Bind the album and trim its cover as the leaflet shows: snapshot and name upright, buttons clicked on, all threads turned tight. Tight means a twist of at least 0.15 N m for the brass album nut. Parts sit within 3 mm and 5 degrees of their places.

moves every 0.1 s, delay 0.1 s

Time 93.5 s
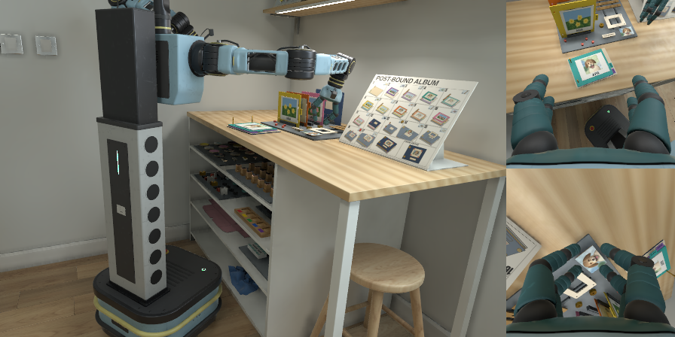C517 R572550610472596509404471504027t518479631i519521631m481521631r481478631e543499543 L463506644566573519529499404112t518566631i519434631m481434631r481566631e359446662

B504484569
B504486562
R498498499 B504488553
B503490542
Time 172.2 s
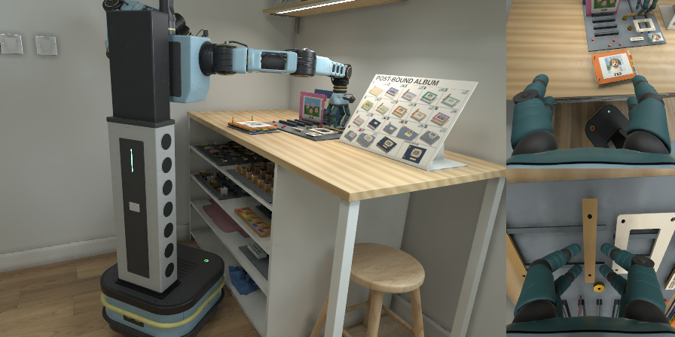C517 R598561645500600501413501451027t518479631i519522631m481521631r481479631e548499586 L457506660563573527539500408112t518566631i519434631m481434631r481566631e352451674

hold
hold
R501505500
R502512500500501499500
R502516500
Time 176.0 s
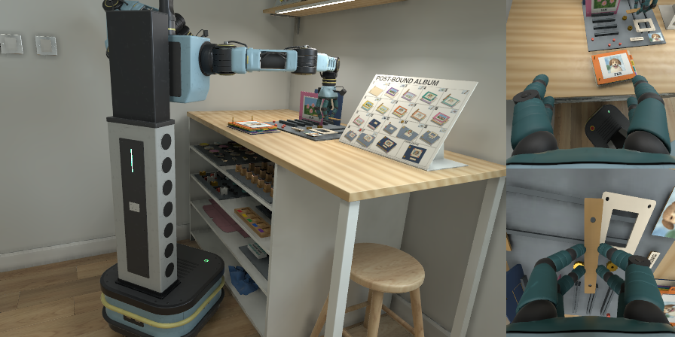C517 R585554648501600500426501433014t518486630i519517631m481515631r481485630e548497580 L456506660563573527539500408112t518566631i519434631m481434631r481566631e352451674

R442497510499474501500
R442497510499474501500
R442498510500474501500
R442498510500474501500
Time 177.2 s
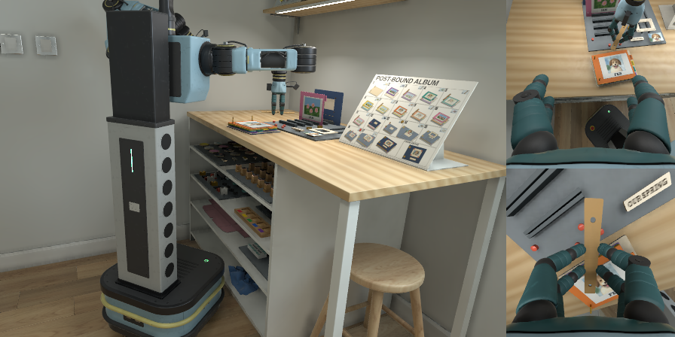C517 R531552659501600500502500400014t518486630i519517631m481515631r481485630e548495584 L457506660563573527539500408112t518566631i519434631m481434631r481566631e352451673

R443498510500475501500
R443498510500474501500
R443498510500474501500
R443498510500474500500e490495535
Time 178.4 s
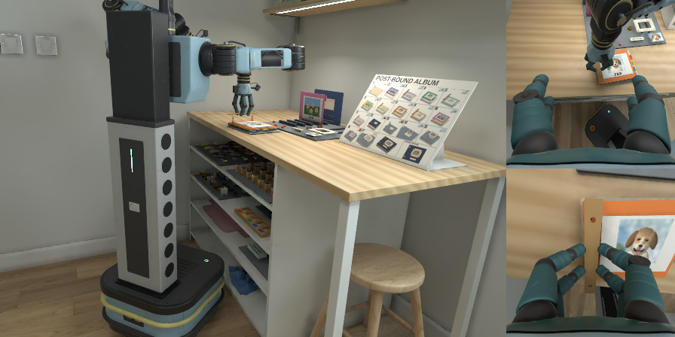C517 R494557667500600500557500418014t518486630i519517631m481515631r481485630e541495608 L456506660563573527539500408112t518566631i519434631m481434631r481566631e352452673

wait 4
R500500499
hold
hold
R500504500500498500500
R500507501500496500500
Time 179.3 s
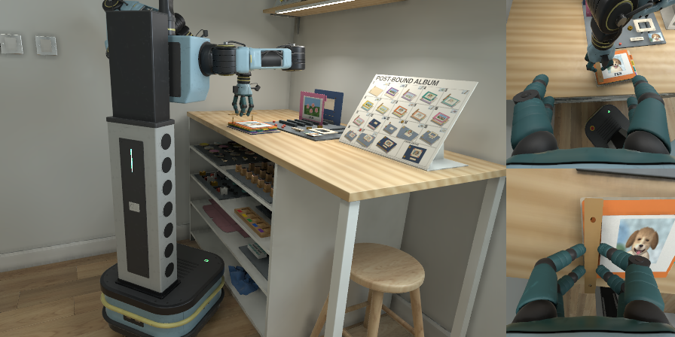C517 R494557667500600500558500418014t518486630i519517631m481515631r481485630e542495608 L456506660563573527539500408112t518566631i519434631m481434631r481566631e352452673

R500509501
R500509500
R500511500
R500512499
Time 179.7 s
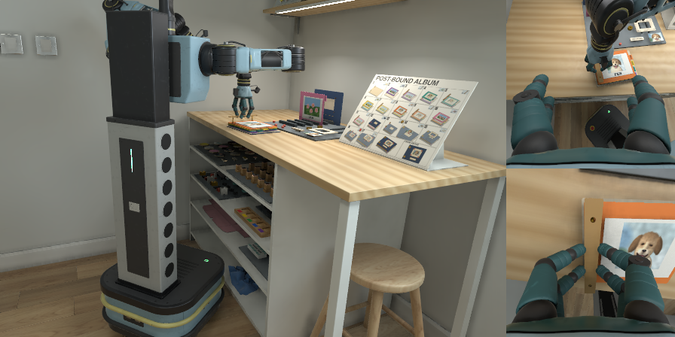C517 R494560667500600500560500420014t518486630i519517631m481515631r481485630e541496608 L456506660563573527539500408112t518566631i519434631m481434631r481566631e352452673

R500510499
hold
hold
hold
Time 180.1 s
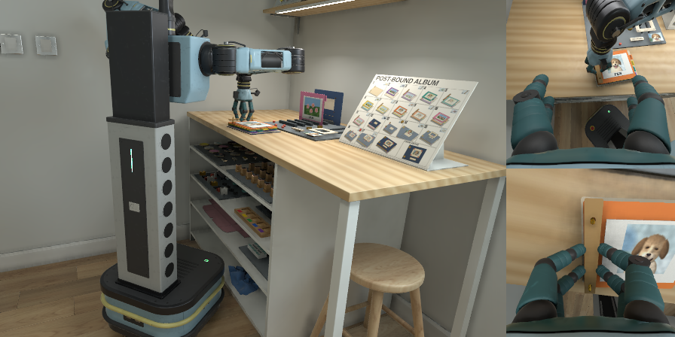C517 R494563667500600500560500420014t518486630i519517631m481515631r481485630e541497608 L456506660563573527539500408112t518566631i519434631m481434631r481566631e352452673

hold
R499499499
R498499500
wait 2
R499500499
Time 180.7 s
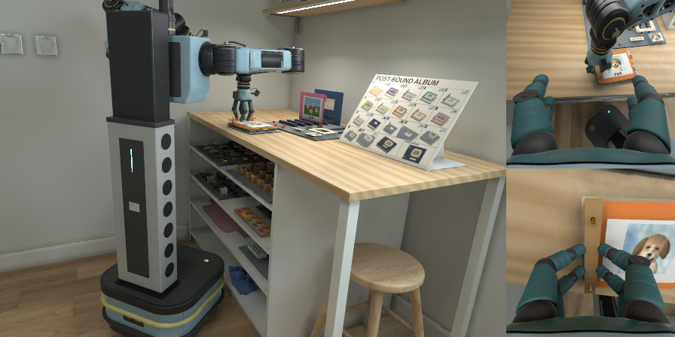C517 R494563668500600500560500420014t518486630i519517631m481515631r481485630e541497609 L456506660563573527539500408112t518566631i519434631m481434631r481566631e352452673

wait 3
Rt500508497i500486495m500485493r500513495
Rt500503499i500495498m500495498r500504498
Rt500499500i500501500m500501500r500499500
Rt500497500i500503500m500503500r500497500
Rt500495500i500505500m500505500r500495500
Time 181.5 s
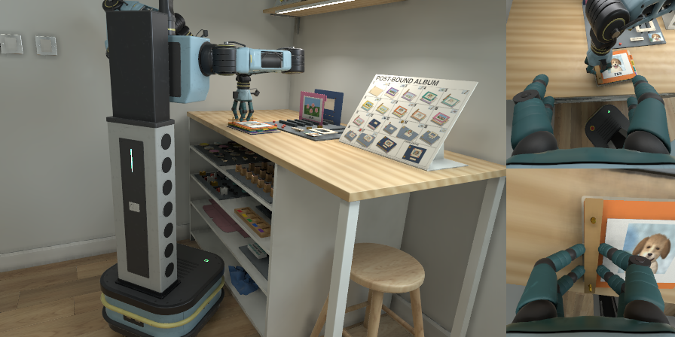C517 R494563667500600500560500420017t518485630i519518631m481516631r481483630e541497609 L456506660563573527539500408112t518566631i519434631m481434631r481566631e352452673

Rt500492500i500507500m500507500r500492500
Ri500508500r500495500
Rt500496501m500505501r500497501
R500498499i500505500
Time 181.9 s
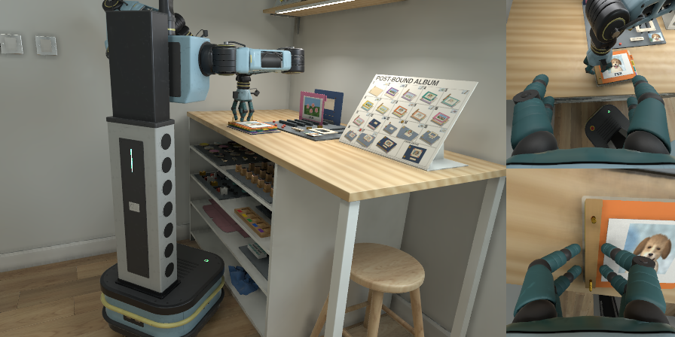C517 R493563668500600500560500420032t518477630i519525631m481523631r481477630e541497609 L456506660563573527539500408112t518566631i519434631m481434631r481566631e352452673

R500489499
R502478500i500498500m500501500
R509469502501505503500
R517466505502510506500i500496500
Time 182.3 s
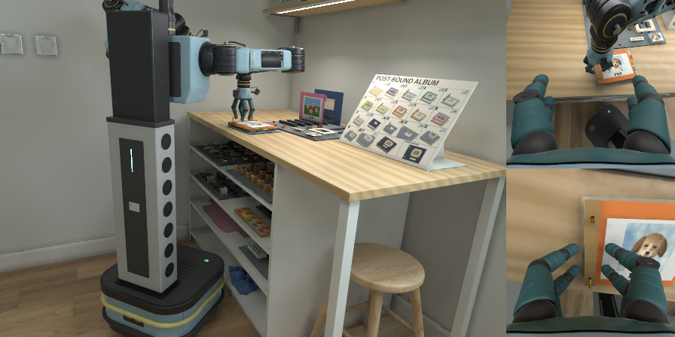C517 R494559668500600500560500420035t518476631i519527631m481524631r481476631e542495608 L456506660563573527539500408112t518566631i519434631m481434631r481566631e352452673

R525472507503515509500
R530480509503518510500
R531487509503519510500
R530491508503518510500
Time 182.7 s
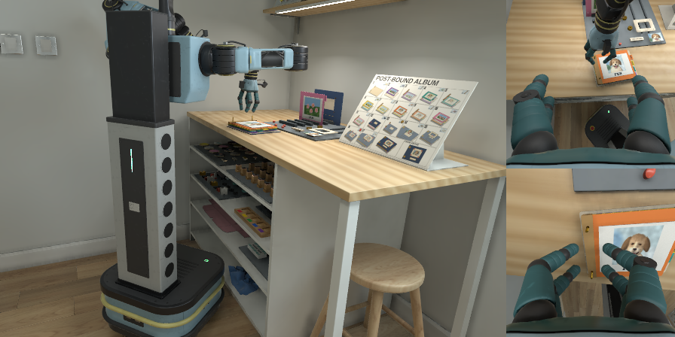C517 R500551670492600503548507413032t518476631i519524631m481524631r481476631e544494602 L456506660563573527539500408112t518566631i519434631m481434631r481566631e352452673

R525493507503515508500
R519494505502511506500
R512496503501507504500
hold
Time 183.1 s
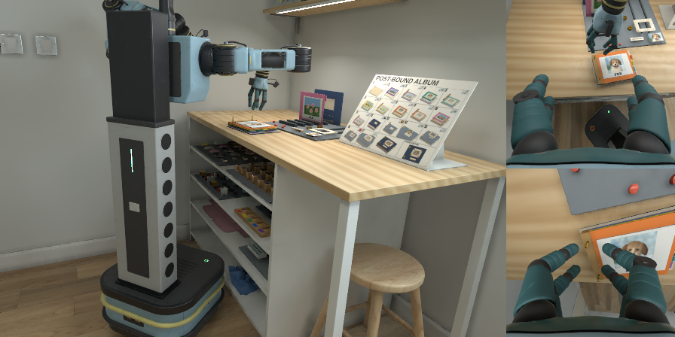C517 R509548672482598508530513406031t518476631i519524631m481524631r481476631e546495596 L456506660563573527539500408112t518566631i519434631m481434631r481566631e352452673

hold
hold
hold
B500500499
B498497489
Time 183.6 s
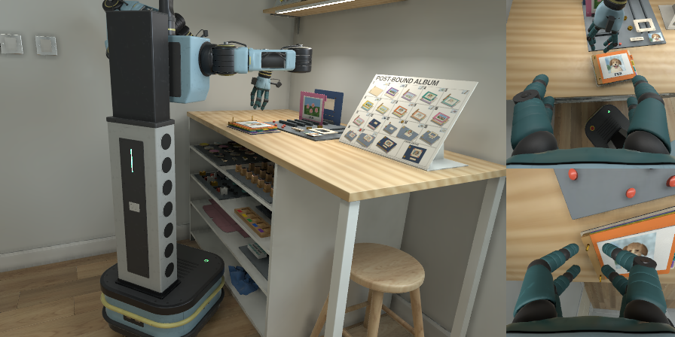C517 R511548673481598509528514405031t518476631i519524631m481524631r481476631e546495595 L456506660563573527539500408112t518566631i519434631m481434631r481566631e352452673

B494491472
B491487459
B491486457
B493489466
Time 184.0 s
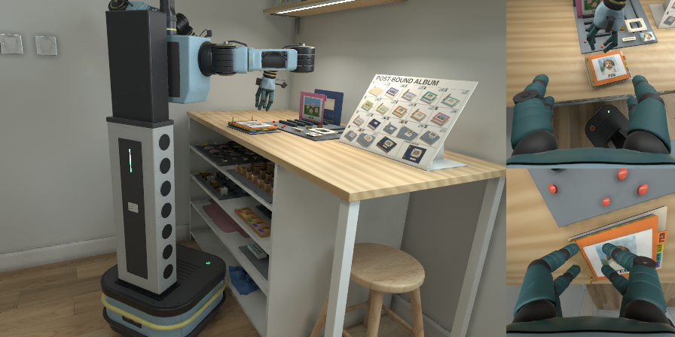C517 R520548660482598510519514403031t518476631i519524631m481524631r481476631e549495577 L465506652565573521531500405112t518566631i519434631m481434631r481566631e365451675

B497495483
hold
hold
hold
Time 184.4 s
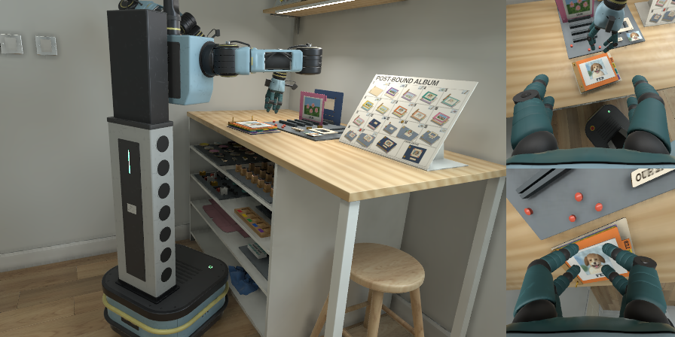C517 R525548653483598512515514402031t518476631i519524631m481524631r481476631e550495572 L470506647566573518526500404112t518566631i519434631m481434631r481566631e368452676

hold
hold
hold
hold
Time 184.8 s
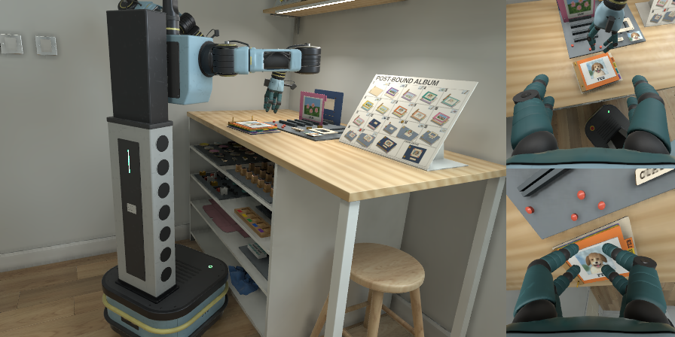C517 R525548653483598511515514402031t518476631i519524631m481524631r481476631e550495572 L470506647566573518526500404112t518566631i519434631m481434631r481566631e368452675

hold
hold
hold
R506498500501504502500t500505500i500496500m500495500r500505500
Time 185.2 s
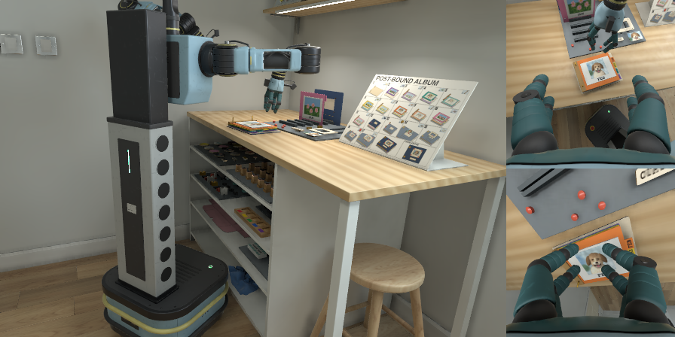C517 R525548653483598511515514402031t518476631i519524631m481524631r481476631e550495572 L470506648566573518526500404112t518566631i519434631m481434631r481566631e368452675

R514496502502509504500t500506500
R523494503504514507500i500496500m500495500r500505500
R530492504505518510500t500503499m500497499r500504499
R535491504505521511500t500507497i500490497m500489496r500511496
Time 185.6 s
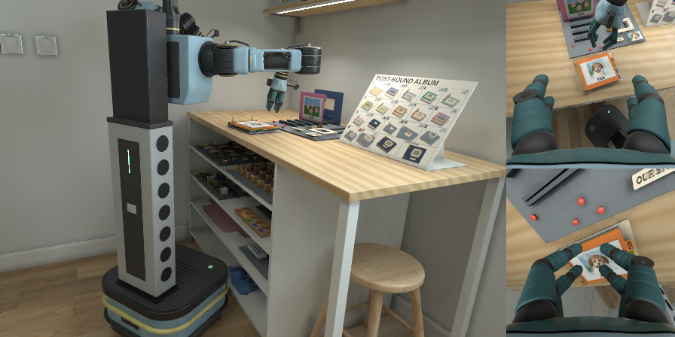C517 R530547654479597516504517402022t518482631i519520631m481520631r481481631e550496569 L470506648566573518526500404112t518566631i519434631m481434631r481566631e368452675

R537490504505522512500t501500500i500498500m500499500r500501500
R538490505505523512500t500498501i500500501m500501501
R538490505506523511500
R537491505506523511500
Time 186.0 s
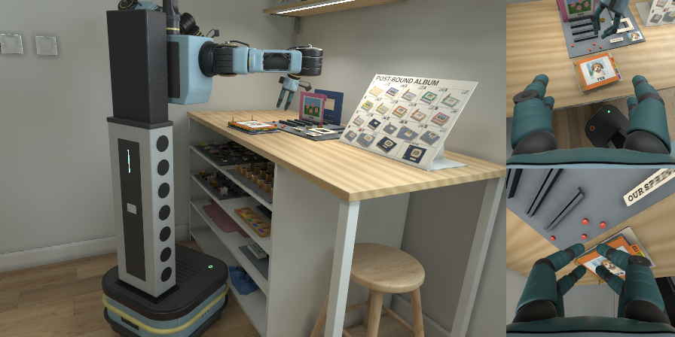C517 R540544656472593525481521404017t519483631i519516630m481516630r481484630e550497565 L470506648566573518526500404112t518566631i519434631m481434631r481566631e368452675

R537490504506523511500
R537490505506523511500r500499500
R537491505506523512500
R537491505506523512500
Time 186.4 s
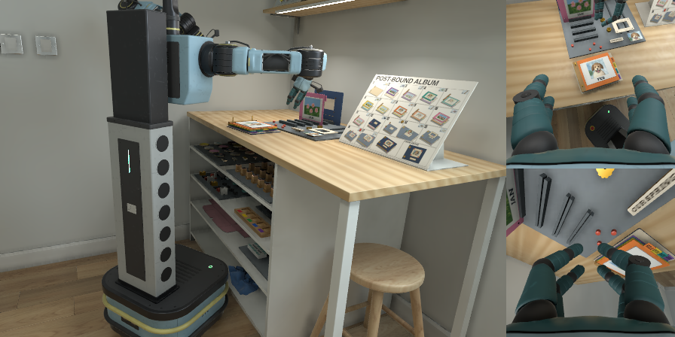C517 R552541658469587539455522413019t518482631i519518631m481518631r481483631e550498562 L470506648566573518526500404112t518566631i519434631m481434631r481566631e368452675

R537490505506523512500
R536490505506523511500
R536491505506523511500
R536490505506523511500
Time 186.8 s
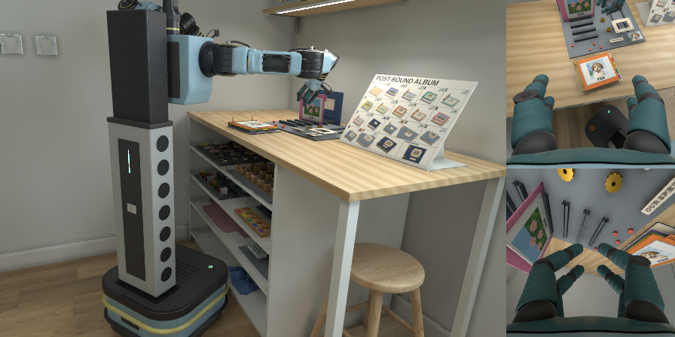C517 R566538660469579553430519431019t518482631i519518631m481518631r481482631e550499561 L470506648566573518526500404112t518566631i519434631m481434631r481566631e368452675

R536490505506523511500
R536490505505523511500
R536491505505523512500
R536491505506523512500
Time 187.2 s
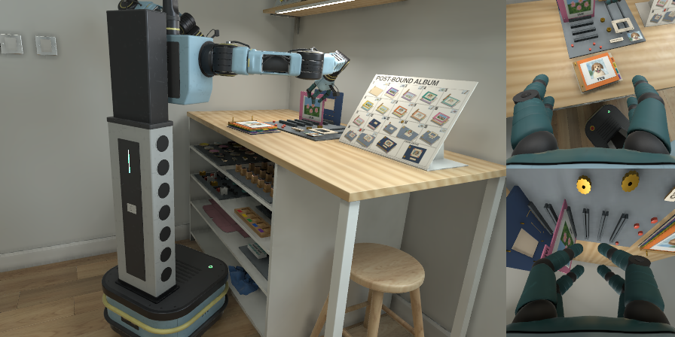C517 R577535662474572564415514450019t518482631i519518631m481518631r481482631e550499562 L470506648566573518526500404112t518566631i519434631m481434631r481566631e368452675

R535493506507522511500
R531503508509520511500
R524515510511517510500
R514525511511511507500
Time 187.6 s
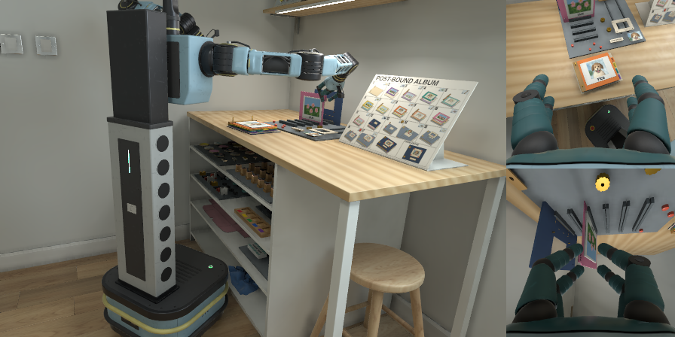C517 R588534664481564574404504472019t518482631i519518631m481518631r481482631e550501563 L470506648566573518526500404112t518566631i519434631m481434631r481566631e368452675

R506528510511506504500
R501522507
hold
R499504501502501500500
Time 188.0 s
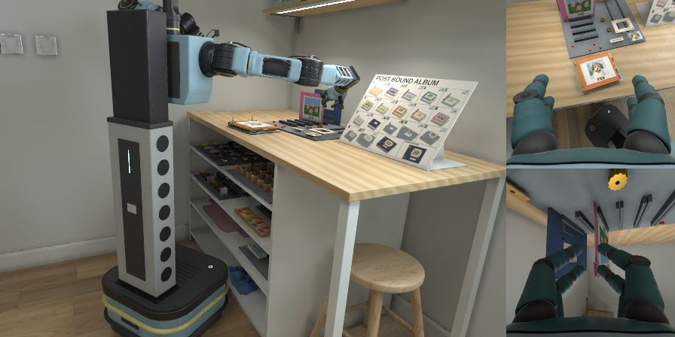C517 R592542668485554583402500482019t518482631i519518631m481518631r481482631e550506565 L470506648566573518526500404112t518566631i519434631m481434631r481566631e368452675

hold
hold
hold
hold
hold
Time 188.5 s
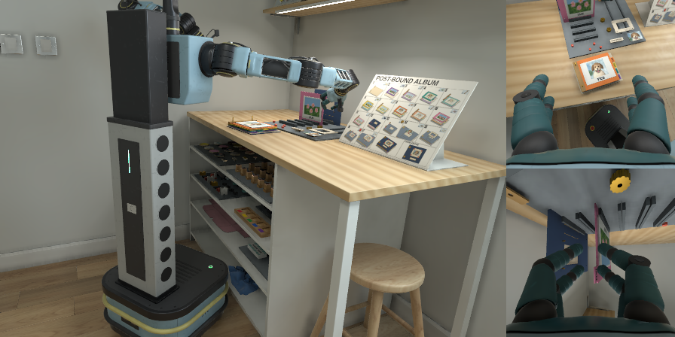C517 R592543668485553584402500482019t518482631i519518631m481518631r481482631e550507565 L470506648566573518526500404112t518566631i519434631m481434631r481566631e368452675

R497498500
hold
R497498500
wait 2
R497500503504500501500
R496501506508499502500
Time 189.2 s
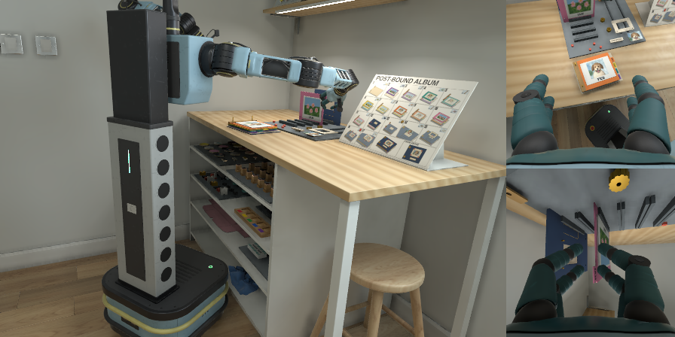C517 R592542668485553584402500482019t518482631i519518631m481518631r481482631e550507564 L470506648566573518526500404112t518566631i519434631m481434631r481566631e368452675

R494503509514499503500
R492505512518499503500
R491506514521499504500
R492506515522500504500e494524510
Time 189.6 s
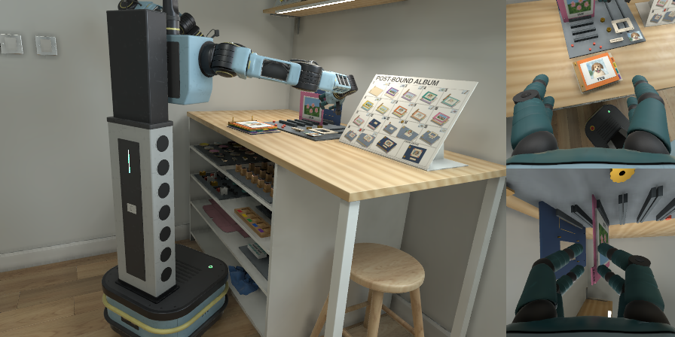C517 R590543671482539590402500481019t518482631i519518631m481518631r481482631e549512565 L470506648566573518526500404112t518566631i519434631m481434631r481566631e368452675

R492506514522500504500e494525514
R493505513521500504500
R493505511518500504500
R494504509515500503500
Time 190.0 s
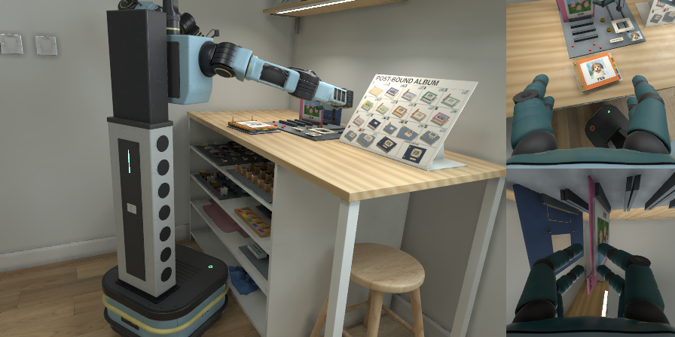C517 R588545676480516597402500480019t518482631i519518631m481518631r481482631e547519570 L470506648566573518526500404112t518566631i519434631m481434631r481566631e368452675

hold
R497501503
hold
hold
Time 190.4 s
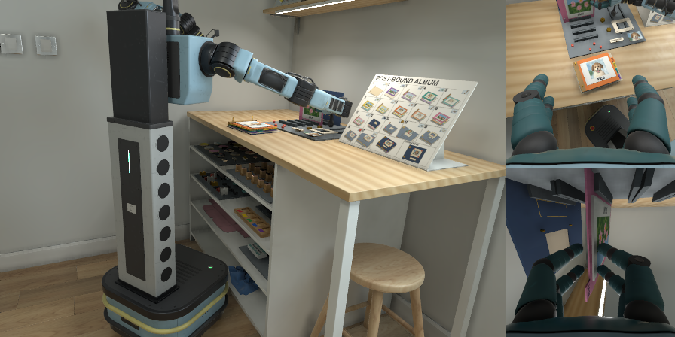C517 R587546678480506598402500480019t518482631i519518631m481518631r481482631e545522572 L470506648566573518526500404112t518566631i519434631m481434631r481566631e368452675

hold
Rt500505500i500495500m500495500r500505500
hold
Rt500505500i500495500m500495500r500505500
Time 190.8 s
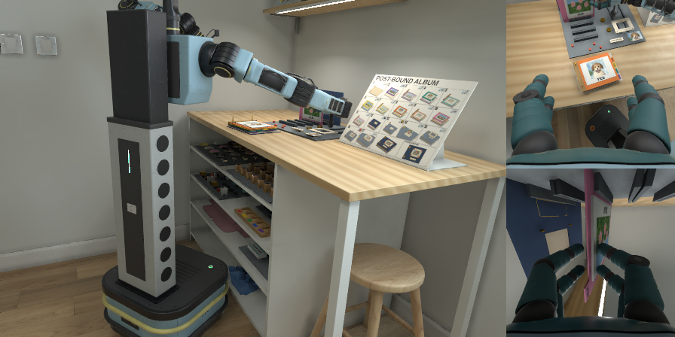C517 R587546678480506598402500480015t518485631i519516631m481516631r481484631e545523572 L470506648566573518526500404112t518566631i519434631m481434631r481566631e368452675

Rt500505500i500495500m500495500r500505500
Rt500505500i500495500m500495500r500505500
Rt500505500i500494500m500495500r500505500
Rt500505500i500500499m500495500r500505500
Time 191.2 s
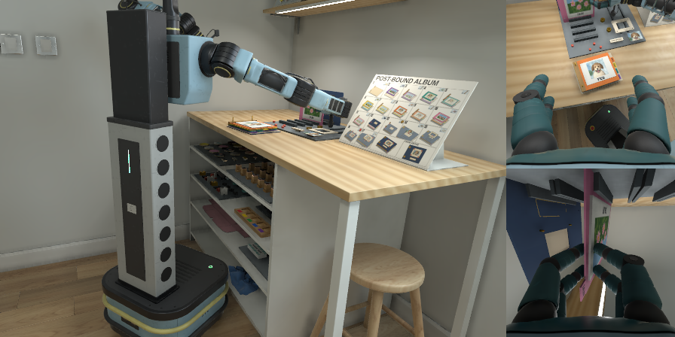C517 R587546678480506598402500480004t518491631i519511632m481511631r481490631e545523572 L470506648566573518526500404112t518566631i519434631m481434631r481566631e368452675

Rt500505498i500491496m500493497r500507497
Rt500515491i500474486m500476486r500523487
Rt500524484i500462473m500463473r500535474
R499499499t500527481i500460468m500461468r500538469
Ri500461469m500462470
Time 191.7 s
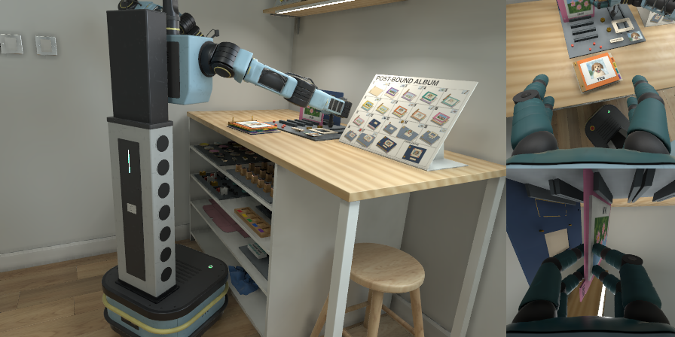C517 R587546679480506598402500480000t518493630i519509631m481508630r481492631e545523572 L470506648566573518526500404112t518566631i519434631m481434631r481566631e368452675

R500497498i500462470
R500488496t500526482m500463471
R499476491501501501500
R488467483500501503500
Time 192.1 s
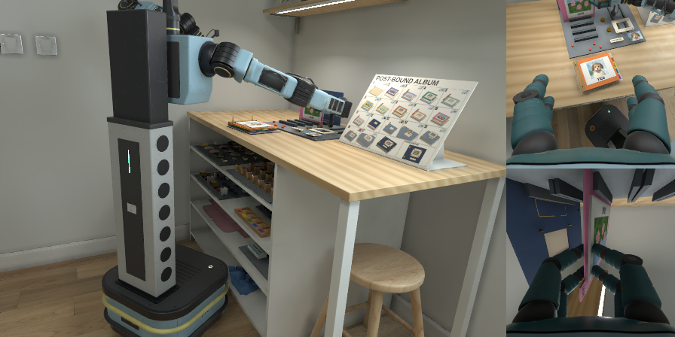C517 R587545678480506598402500480000t518493630i519508630m481507630r481492631e545522572 L470506648566573518526500404112t518566631i519434631m481434631r481566631e368452675

R473463475500501505500
R458465468498501508500
R450468466497500511500t500525484m500462469r500536471
R451478469494498515500
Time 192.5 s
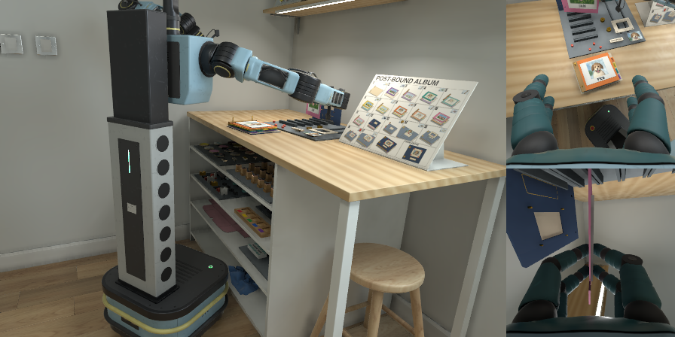C517 R582535672481505598402495482000t518494629i519508630m481508631r481494629e547517557 L470506648566573518526500404112t518566631i519434631m481434631r481566631e368452675

R457488475492496518500
R464497481490495520500
R470502484489495522500
R472504486489495522500
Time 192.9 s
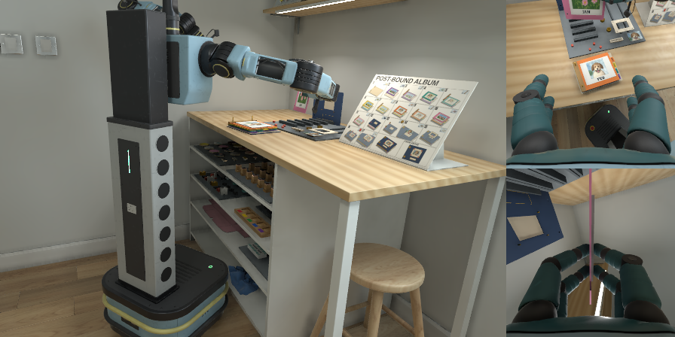C517 R567530663478510597406473481000t518494629i519508631m481508631r481494629e546507542 L470506648566573518526500404112t518566631i519434631m481434631r481566631e368452676

R472505486489495522500
R472505486489495522500
R472505485489496522500
R472505485489496522500
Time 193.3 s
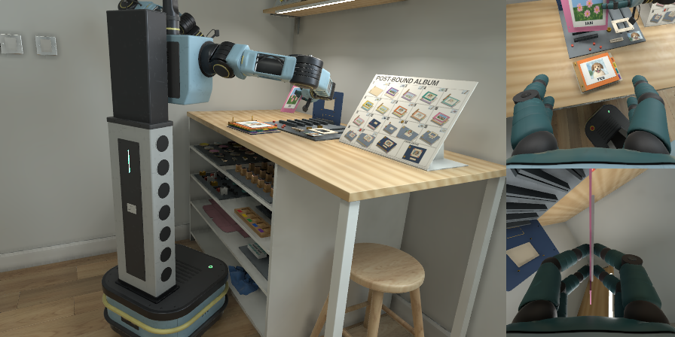C517 R558531658470515594416449481000t518494629i519508631m481508631r481494629e545504538 L470506648566573518526500404112t518566631i519434631m481434631r481566631e368452676

R472504485489496521500t500524485i500461469m500461468r500535472
R471504485489495521500
R471505485489495521500
R471505485489495522500
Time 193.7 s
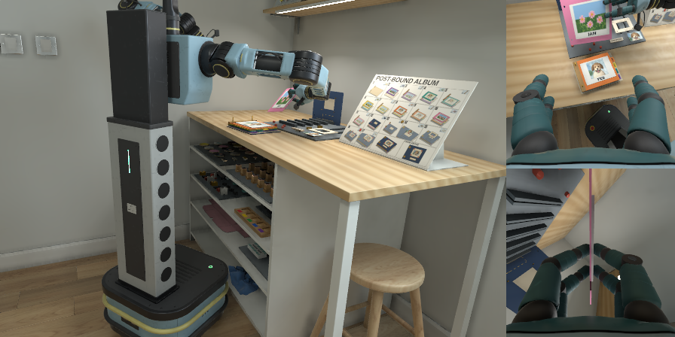C517 R549533654462518591432428486000t518494629i519508631m481508631r481494629e543501535 L470506648566573518526500404112t518566631i519434631m481434631r481566631e368452676

R471505485489496522500
R470505485489496521500
R470506485488496521500
R470507485488495521500
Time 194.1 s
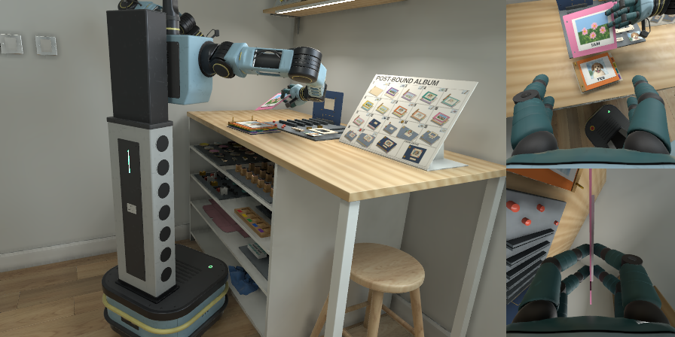C517 R540535649454519587452413493000t518494629i519508631m481508631r481494629e542499532 L470506648566573518526500404112t518566631i519434631m481434631r481566631e368452676

R470508485489495522500
R469510484489495522500
R468514484489496521500
R468522484490496519500
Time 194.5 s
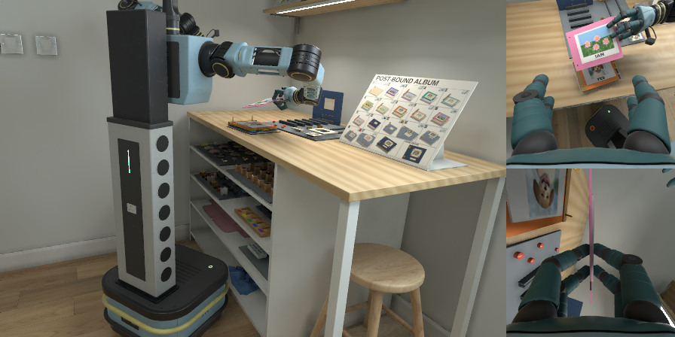C517 R531538645447517583471404502000t518494629i519508631m481508631r481494629e542498531 L470506648566573518526500404112t518566631i519434631m481434631r481566631e368452675

R471531485491497517500
R479534489
R487532493497498506500
R494522497t500523486i500461468m500461467r500535473
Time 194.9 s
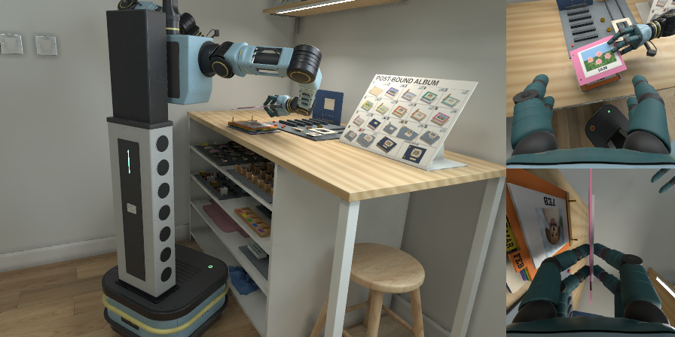C517 R522547640441514579491401511000t518494629i519508631m481508631r481494629e542501532 L470506648566573518526500404112t518566631i519434631m481434631r481566631e368452675

hold
hold
hold
hold
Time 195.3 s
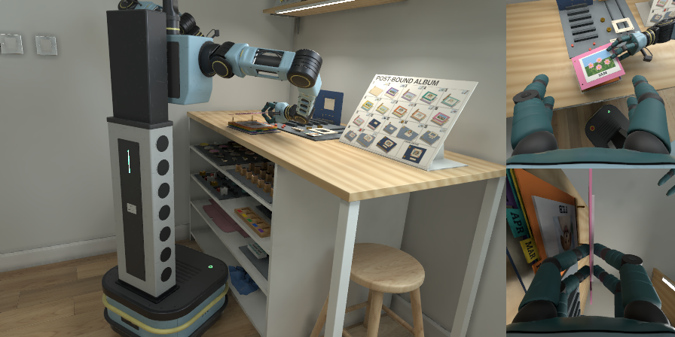C517 R521552640439514578492401511000t518494629i519508631m481508630r481494629e543502533 L470506648566573518526500404112t518566631i519434631m481434631r481566631e368452675

hold
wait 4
R498504499501501501500
R497508499
R497511499502501501500
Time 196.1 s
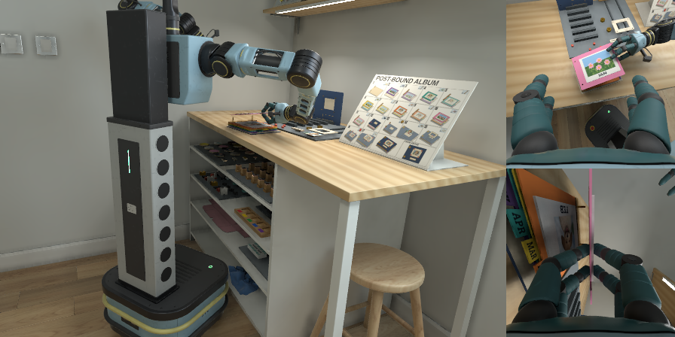C517 R521553640440513579493401511000t518494629i519508631m481508631r481494629e543503534 L470506648566573518526500404112t518566631i519434631m481434631r481566631e368452675

R497511499501501501500
R498514500500501500500t500523487m500461466
R498515500498500499500
R498514500494500496500
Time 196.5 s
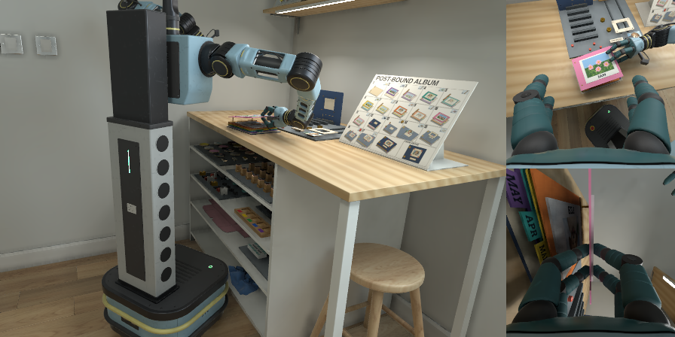C517 R520557640440512579493401510000t518494629i519508631m481508630r481494629e543505535 L470506648566573518526500404112t518566631i519434631m481434631r481566631e368452675

R498509500489500493500
R498505500485500490500
R498503500482500488500
R499501501482500487500
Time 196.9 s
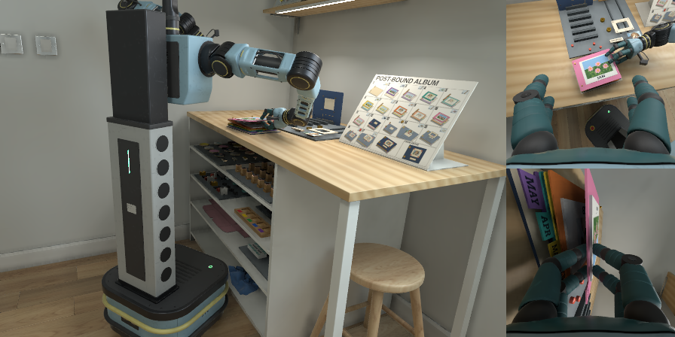C517 R520560639442529576484404524000t518493630i519507630m481508630r481493630e543503534 L470506647566573518526500404112t518566631i519434631m481434631r481566631e368452676

R499499501482500487500t500525484i500462469
R499498501485501489500
R499498501487501491500i500464471m500463468r500537470
hold
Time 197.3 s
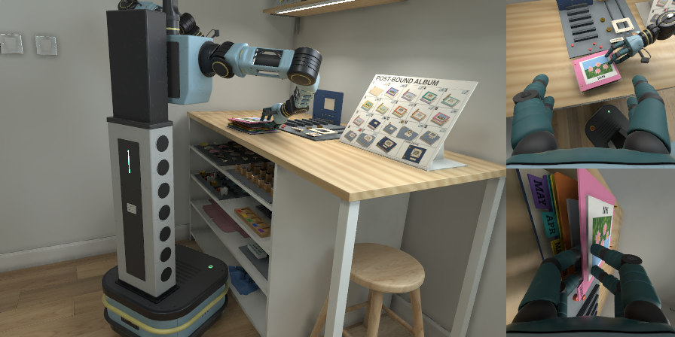C517 R520560640447548570473412540000t518491631i519506629m481506629r481492631e542500533 L470506648566573518526500404112t518566631i519434631m481434631r481566631e368452676

R500499500
R500500499497500498500i500465473m500464470r500538469
R499499499
hold
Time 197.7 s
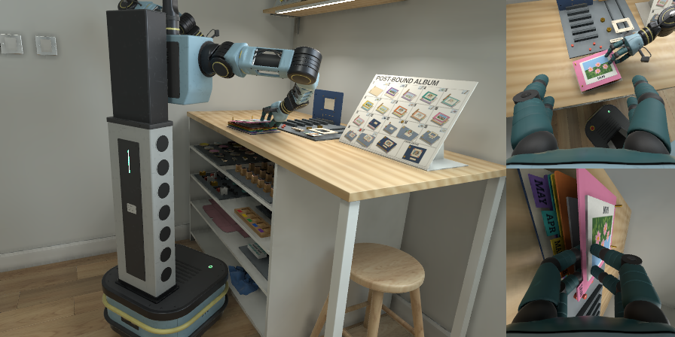C517 R520560640448552568471415543000t518491631i519506629m481506629r481492631e542500533 L470506648566573518526500404112t518566631i519434631m481434631r481566631e368452675

hold
hold
R499500499500500500500t500521488i500472482m500471480r500531479
Rt500508497i500490496m500489495r500512495
Rt500499500i500501500m500501500r500499500
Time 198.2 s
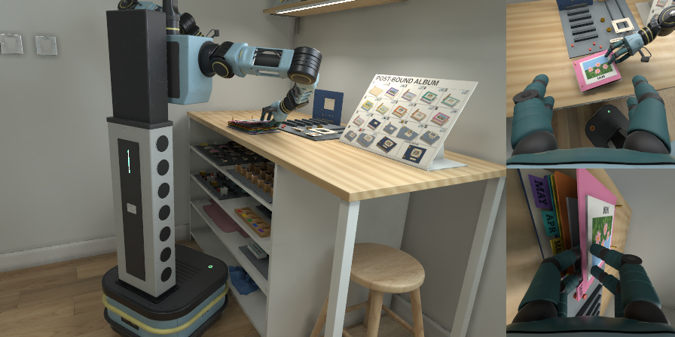C517 R520560640448552568470415543000t518491631i519506629m481507629r481491631e542500533 L470506648566573518526500404112t518566631i519434631m481434631r481566631e368452675

Rt500497500i500503500m500503500r500497500
Rt500496499i500505499m500504499r500496499
Rt500489499i500514500m500514500r500488499
R499499500t500489499i500513501m500514501
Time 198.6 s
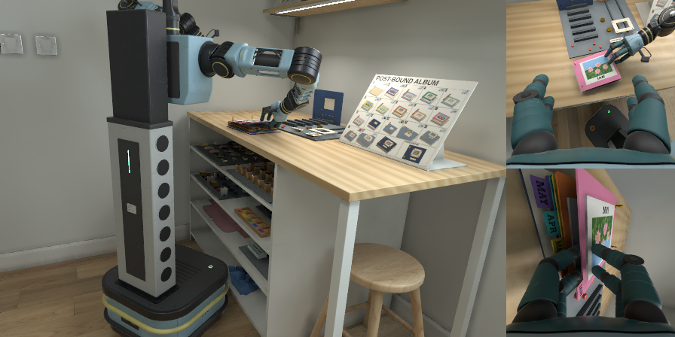C517 R520560640448552568471415543008t518486631i519511629m481511629r481487631e542500533 L470506648566573518526500404112t518566631i519434631m481434631r481566631e368452675

Rt500493500i500509502m500509502r500492500
Rt500495501i500503501r500493501
Rt500495502
R501501498r500493501
R506499489t501494501r500492501
